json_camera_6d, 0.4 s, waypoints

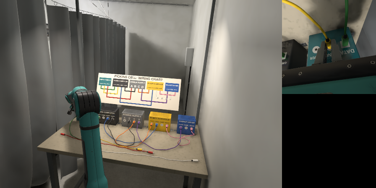R -497 177 1513, 7 69 72, -98 -9 18, 12. Base. Camera 721, 3 -95 -31
{"arm": {"position": [-0.497, 0.177, 1.513], "rotation": [-0.189, 0.720, -0.668, -0.980, -0.093, 0.177], "gripper": 0.012}, "base": [0.000, 0.000, 0.000]}

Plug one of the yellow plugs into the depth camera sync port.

{"arm": {"position": [-0.496, 0.177, 1.516], "rotation": [-0.187, 0.727, -0.661, -0.980, -0.092, 0.177], "gripper": 0.000}, "base": [0.000, 0.000, 0.000]}
